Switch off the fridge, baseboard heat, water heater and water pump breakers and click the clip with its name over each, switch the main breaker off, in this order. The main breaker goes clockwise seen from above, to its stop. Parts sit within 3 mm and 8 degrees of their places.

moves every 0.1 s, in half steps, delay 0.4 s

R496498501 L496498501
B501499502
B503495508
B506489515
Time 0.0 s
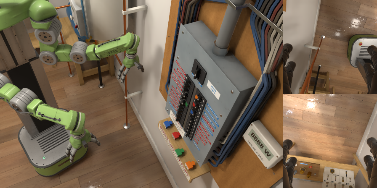C552 R437792396500600500581500558126t518426647i518574647m482574647r482426647e372747433 L493792518500600500419500441126t518574647i518426647m482426647r482574647e421757526

B510484523
B513480530
B516475537
B519471543
B522467550
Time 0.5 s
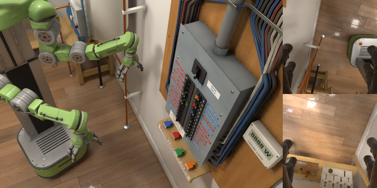C552 R441792396500600500578500562126t518426647i518574647m482574647r482426647e373747430 L491793521500600500422500438126t518574647i518426647m482426647r482574647e419757525

B525463556
B527459561
B530456566
B532454571
B534452575
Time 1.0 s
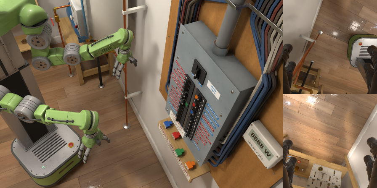C552 R454792397500600500566500575126t518426647i518574647m482574647r482426647e382747420 L482792529500600500434500425126t518574647i518426647m482426647r482574647e410757521

B535450577
B536448579
B537447581
B538447582
B538447582
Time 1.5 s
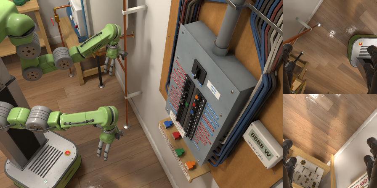C552 R473792404500600500543500590126t518426647i518574647m482574647r482426647e398747406 L464792538500600500457500410126t518574647i518426647m482426647r482574647e398757511

B537447581
B537448580
B536449578
B534451575
B532453572
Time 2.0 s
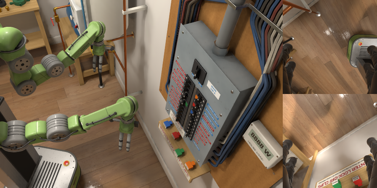C552 R491792416500600500516500599126t518426647i518574647m482574647r482426647e416747398 L445792543500600500484500401126t518574647i518426647m482426647r482574647e389757499

B531455569
B529458564
B526461558
B523465552
B520469547
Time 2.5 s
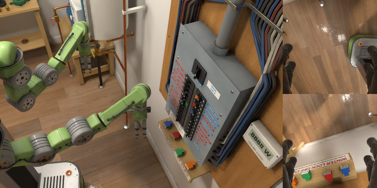C552 R506792435500600500485500599126t518426647i518574647m482574647r482426647e443747395 L422792541500600500515500401126t518574647i518426647m482426647r482574647e383757480

B518473541
B515478534
B511483526
B507487519
B505492511
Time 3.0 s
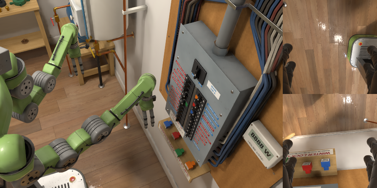C552 R512792449500600500466500594126t518426647i518574647m482574647r482426647e458747397 L409792536500600500534500406126t518574647i518426647m482426647r482574647e382757469

hold
hold
hold
hold
hold
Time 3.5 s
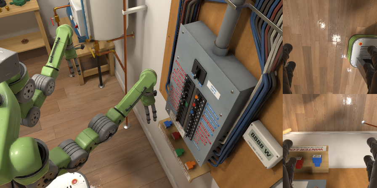C552 R513792454500600500460500592126t518426647i518574647m482574647r482426647e462747398 L405792534500600500540500408126t518574647i518426647m482426647r482574647e382757466

R499496492
R499482481502500495500t500506500i500494500m500494500r500506500
R500466468506500487500t500512500i500489500m500489500r500511500
R502444450508500482500t500511500i500489500m500489500r500511500
R503430435510500477500t500509499i500490499m500490499r500510499
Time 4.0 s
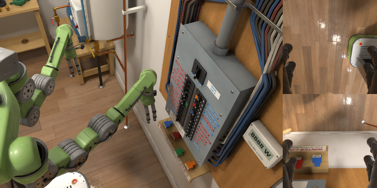C552 R513792454500600500460500592126t518426647i518574647m482574647r482426647e462747398 L405792534500600500540500408126t518574647i518426647m482426647r482574647e383757466

R503422428512500474500t500506500i500489500m500489500r500511500
R504420428511502472500t500505500i500489500m500489500r500511500
R504420428509502473500t500505500i500488500m500488500r500512500
R504420428509502473500t500507500i500489500m500489500r500511500
R504420428509502473500t500508500i500489500m500489500r500511500
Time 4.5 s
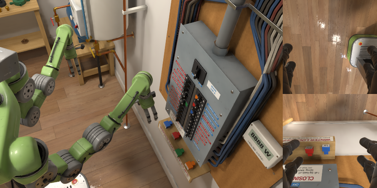C552 R515777440519598509460499592100t518441647i518557647m482557647r482443647e455753386 L405792534500600500540500408126t518574647i518426647m482426647r482574647e383757466

R504420428511500472500t500508500i500488500m500488500r500512500
R506420427511500472500t500509500i500488500m500488500r500512500
R506422427512502474500t500509500i500490500m500490500r500510500
R505424430510502475500t500509500i500495500m500495500r500505500e486494465
R505430434510502475500t500511500i500497500m500497500r500503500
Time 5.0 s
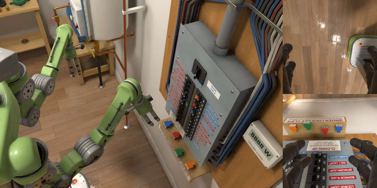C552 R517755421544588519461500592072t518452647i518540647m482540647r482460647e449755374 L405792534500600500540500408126t518574647i518426647m482426647r482574647e383757466

R503444447507500480500t500503500i500493499m500493499r500507499
R504462464506500487500t500514497i500477493m500477493r500523493
R502480482502502493500t500504500i500500499m500500499r500500499
R500494494i500507501m500507501r500493501
R499498498500500500500i500512503m500512503r500488503
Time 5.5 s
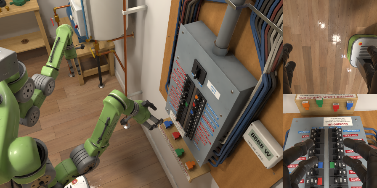C552 R519735404563573527461500592048t518466647i518530647m482530647r482470647e447756365 L405792534500600500540500408126t518574647i518426647m482426647r482574647e383757466

hold
hold
R497500497
hold
R506502504
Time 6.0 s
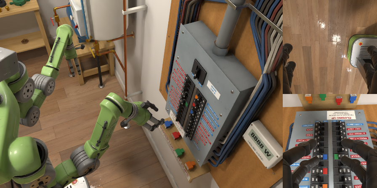C552 R519732402565571527461500592043t518470647i518529646m482529646r482471646e447755364 L405793534500600500540500408126t518574647i518426647m482426647r482574647e383757466

R520508518
R536516538
R551524555
R557526564
R557524564
R553520555
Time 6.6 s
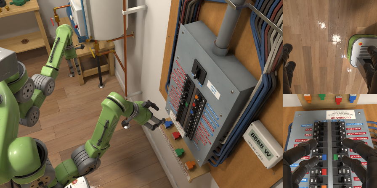C552 R522734405565571527461500592044t518470647i518530646m482530646r482470646e450756368 L405792534500600500540500408126t518574647i518426647m482426647r482574647e383757466

R547512540
R542504527
R544500520
R531498520
R507498525
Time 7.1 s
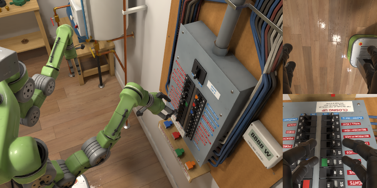C552 R538741422564572527462500592044t518470647i518530646m482530646r482470646e459755377 L405793534500600500540500408126t518574647i518426647m482426647r482574647e383757466

R491498527
R485498527
R485498523r500506500
R491500514500500500500r500512499
Rr500512499
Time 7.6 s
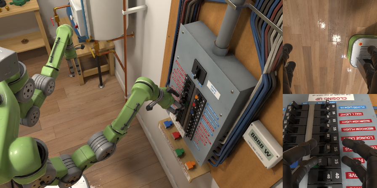C552 R546741429565571527462500592044t518470647i518530646m482530646r482469647e462753380 L405792534500600500540500408126t518574647i518426647m482426647r482574647e383757466

Rr500512498
Rr500513498
R489498494r500514498
R474498482r500515498
R451502472r500514498
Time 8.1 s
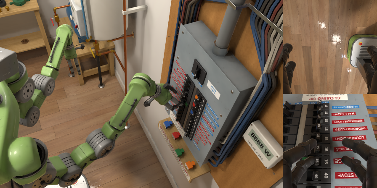C552 R544741433566571526463500593044t518470647i518530646m482530646r482463647e461752383 L405792534500600500540500408126t518574647i518426647m482426647r482574647e383757466

R430506463r500510498
R441528456499500503500r500497500
R477562455495500510500r500493501
R507586457493500515500r500492501
R518596459493500515500r500495501
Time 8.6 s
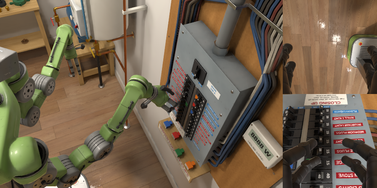C552 R536742429565571527462500592044t518470647i518530646m482530646r482478645e456757379 L405793535500600500540500408126t518574647i518426647m482426647r482574647e382757466

R519596461495500515500
R517592459495500515500
R514592458494500513500
R515594460494500513500
R517594461494500513500
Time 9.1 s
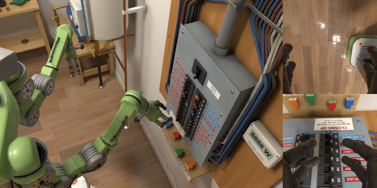C552 R534762418558578524462500592044t518470647i518530646m482530646r482471646e453769370 L406792534500600500540500408126t518574647i518426647m482426647r482574647e383757466

R519594461494500513500
R518592463494500513500
R518588468495500515500
R521588477495502510500
R525586488
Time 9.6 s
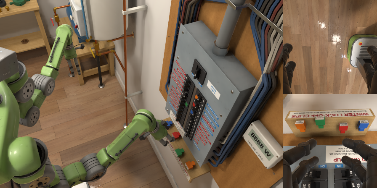C552 R538789408547586520462500592044t518470647i518530646m482530646r482470646e452778364 L405792534500600500540500408126t518574647i518426647m482426647r482574647e383757466

R522576496500500500500
R518554502
R511530502
R504510500
hold
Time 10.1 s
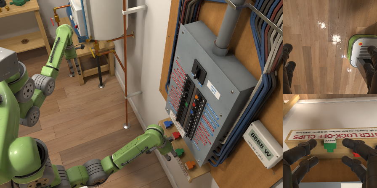C552 R544814402539591516462500593044t518470647i518530646m482530646r482470646e454783361 L405792534500600500540500408126t518574647i518426647m482426647r482574647e383757466

R497498499
hold
hold
hold
R499498496
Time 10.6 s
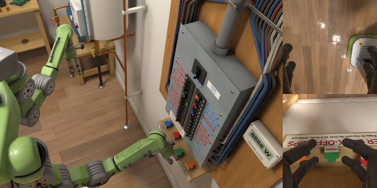C552 R546820402539591516462500592044t518470647i518530646m482530646r482470646e454784361 L405792534500600500540500408126t518574647i518426647m482426647r482574647e383757466

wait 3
R508512505
R520528514
R525534514
R523532509t500503500i500498500m500498500r500502500
R514520503500498500500t500505500i500495500m500495500r500505500
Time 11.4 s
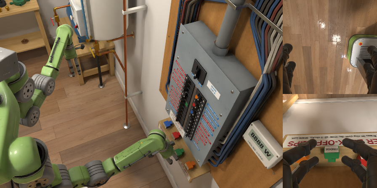C552 R547821403539591516462500593044t518470647i518530646m482530646r482470646e455784361 L405792534500600500540500408126t518574647i518426647m482426647r482574647e383757466

R506508500t500505500
Rt500505500i500496500m500496500r500505500
Rt500505500i500496500m500501500r500499500
R499500498t500505500i500496500m500501500r500499500
Rt500505500i500496500
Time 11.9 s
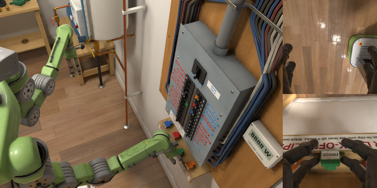C552 R552828406539591516461500592037t518474647i518527646m482527646r482473646e458782363 L406792534500600500540500408126t518574647i518426647m482426647r482574647e383757466

Rt500505500i500496500
Rt500505500i500496500
Rt500505500i500496500
Rt500505500i500496500
Rt500505500i500496500
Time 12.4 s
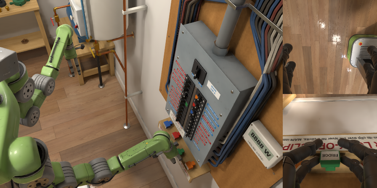C552 R552828406539591516461500592024t518482647i518521646m482527647r482473647e458782363 L405792534500600500540500408126t518574647i518426647m482426647r482574647e383757466

Rt500505500i500496500
Rt500505500i500496500
Rt500505500i500496500
Rt500504500i500496500
Ri500496500
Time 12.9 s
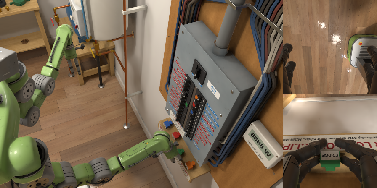C552 R552828406539591516461500592010t518490647i518515646m482527647r482473647e458782363 L405792534500600500540500408126t518574647i518426647m482426647r482574647e383757466

Ri500496500
Ri500495500
Ri500495500
Rt500504498i500495498m500495499r500505499
Rt500515492i500480489m500479493r500521493
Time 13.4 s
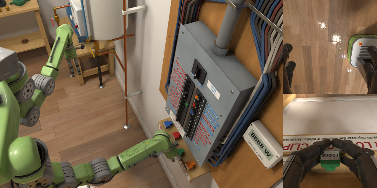C552 R552828406539591516461500592000t518495647i518510647m482527647r482473647e458782363 L405792534500600500540500408126t518574647i518426647m482426647r482574647e383757466

Rt500501499i500496499m500499500r500501500
Rt500513494i500481491m500483495r500518495
Rt500524485i500465477m500465484r500535484
Rt500532477i500456464m500454474r500546473
hold
Rm500455474
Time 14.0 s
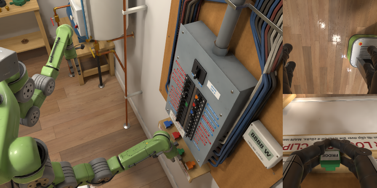C552 R552828406539591516461500592000t518495647i518507647m482525646r482475646e458782363 L405792534500600500540500408126t518574647i518426647m482426647r482574647e383757466

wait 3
R486482492
R472466489
R460450490
R453438490500502500500
R453424494
R455412500
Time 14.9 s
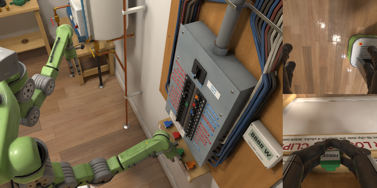C552 R551827405539591516461500592000t518497645i518506646m482524646r482477646e458783363 L405792534500600500540500408126t518574647i518426647m482426647r482574647e383757466

R465404509
R477400517r500544474
R485398523
R490396525
R490396525
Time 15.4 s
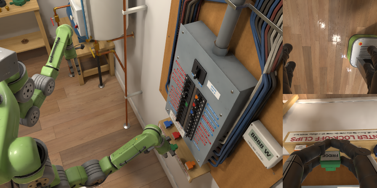C552 R539806404540590516462500593000t518497645i518506646m482524646r482477646e452781362 L405792534500600500540500408126t518574647i518426647m482426647r482574647e383757466

R488396524
R488398524
R490398523
R490398523
R490398523
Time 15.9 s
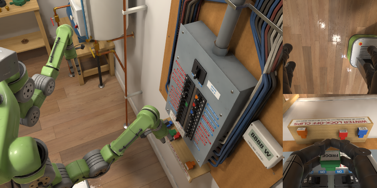C552 R536781410540590516462500593000t518497645i518506646m482524646r482477646e457769368 L405792534500600500540500408126t518574647i518426647m482426647r482574647e383757466

R491402521
R493412522
R506436517
R520462512
R515484505
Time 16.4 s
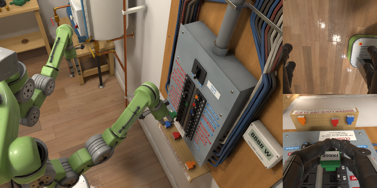C552 R533750418539591516462500593000t518497645i518506646m482524646r482477646e462743377 L405792534500600500540500408126t518574647i518426647m482426647r482574647e383757466

R504494499
hold
hold
hold
hold
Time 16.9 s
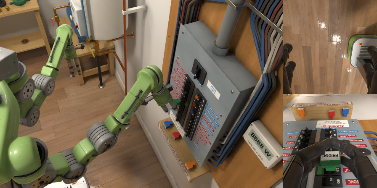C552 R535738422539591515462500593000t518497645i518506646m482524646r482477646e465734380 L405793534500600500540500408126t518574647i518426647m482426647r482574647e383757466

hold
hold
hold
hold
R499500498
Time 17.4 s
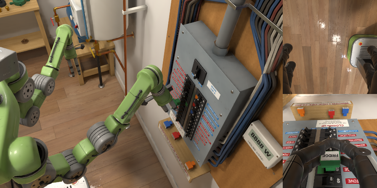C552 R535738422539591516462500593000t518497645i518506646m482524646r482477646e465734380 L405792534500600500540500408126t518574647i518426647m482426647r482574647e383757466

R502500499502500499500
R504500500
R509500501e505498502
R509500501e505494502
R508500499e505496502
R508498499e508498503
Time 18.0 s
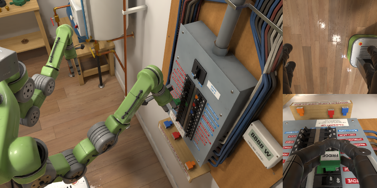C552 R536738423539590516462500593000t518497645i518506646m482524646r482477646e465734380 L405792534500600500540500408126t518574647i518426647m482426647r482574647e383757466

R508498499e508498503
R508498499e508500503
R508498499e508500503
R508498499e508498503
R506500500e508498503
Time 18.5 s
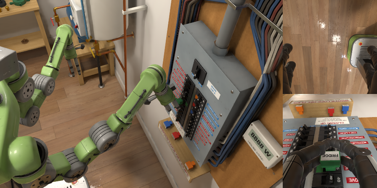C552 R539739424539590516462500593000t518497645i518506646m482524646r482477646e467733380 L405792534500600500540500408126t518574647i518426647m482426647r482574647e383757466

R506498500e505500502
Re503500503
hold
R499498498
R497498497
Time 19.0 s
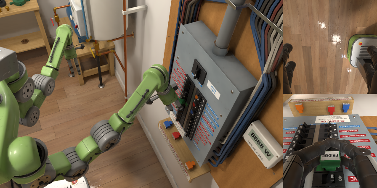C552 R541739424539591516462500593000t518497645i518506646m482524646r482477646e469733381 L405792534500600500540500408126t518574647i518426647m482426647r482574647e383757466

R497498497
R495498498
hold
hold
hold
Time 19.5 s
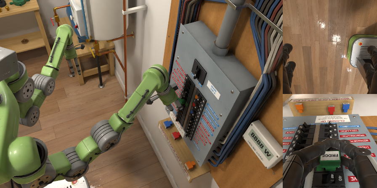C552 R541739424539590517462500593000t518497645i518506646m482524646r482477646e468733381 L406793534500600500540500408126t518574647i518426647m482426647r482574647e383757466

hold
R499498498t500526482i500461470m500459478r500541478
R500498500t500506494i500482488m500476491r500524491
Rt500482500i500512498m500497499r500502499
Rt500474501i500524501m500506501r500494501
Rm500507501r500494501
Ri500516502m500507501r500495501
Rm500503500
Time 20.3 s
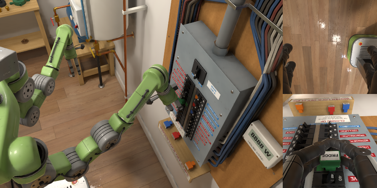C552 R541739424539590516462500593000t518495645i518505645m482524646r482476646e468733381 L405792534500600500540500408126t518574647i518426647m482426647r482574647e383757466

R495498493r500500499
R480498486m500499500r500501500
R464496479501500497500r500501500e472506483 Le501502502
R466482466504498494500e469506475
R477466451504500488500e473500468 Le501504502
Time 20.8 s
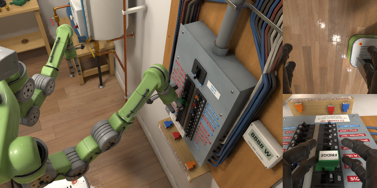C552 R541739425539590516462500593043t518470647i518529647m482531647r482469647e468733381 L405793534500600500540500408126t518574647i518426647m482426647r482574647e382757466

R501448440508500482500e485498467
R520434435510500477500e502498465
R528430434510500475500
R530432437510500475500
R530444450509500477500
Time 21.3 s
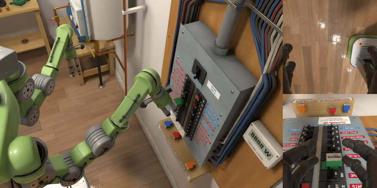C552 R535733416546587519462500592044t518470647i518530647m482530647r482470647e461734373 L405792534500600500540500408126t518574647i518426647m482426647r482574647e383757466

R531460469506500483500
R538478492
R545494511
R546500514
R542500510
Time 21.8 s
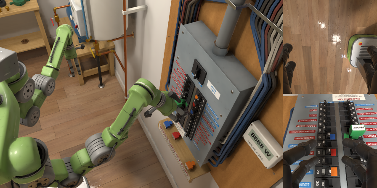C552 R542717402562574526461500592044t518470647i518530647m482530647r482470647e464735367 L405792534500600500540500408126t518574647i518426647m482426647r482574647e383758466

R529498493
R516498475
R509500467
R509500467
R508500476m500491499
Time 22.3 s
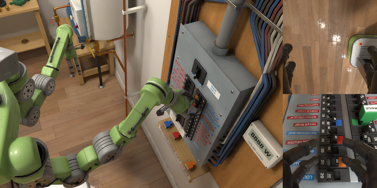C552 R555715404565571527461500592044t518470647i518530647m482530647r482470647e471731368 L406793534500600500540500408126t518574647i518426647m482426647r482574647e383758466

Rm500489498
R502502493500502500500m500490498
Rm500488498
R498500494m500486498
R481500490m500486498
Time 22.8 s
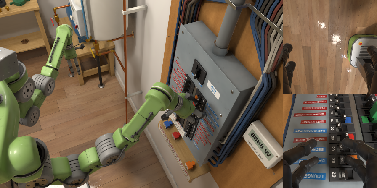C552 R558714398565571528461500592044t518470647i518530647m482536647r482470647e474731364 L405792534500600500540500408126t518574647i518426647m482426647r482574647e383758466

R460502485m500486498
R436506473m500488498
R425516467m500499500
R451550472498500507500m500506501
R484584480496500512500m500507501
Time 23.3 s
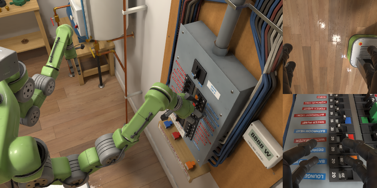C552 R555714398565571527461500592044t518470647i518530647m482529646r482470647e471733364 L405793535500600500540500408126t518574647i518426647m482426647r482574647e383758466

R505602485494500513500m500506501
R509604486494500513500e482550487
R509602484496500512500
R504602481495500510500
R504602481495500510500
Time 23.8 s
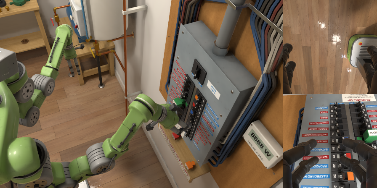C552 R544725392563573527462500592044t518470647i518530647m482527646r482470647e464743360 L405792534500600500540500408126t518574647i518426647m482426647r482574647e383758466

R504600483495500510500
R507600485495500510500
R507602485495500510500
R507602485495500510500
R507600485495500510500
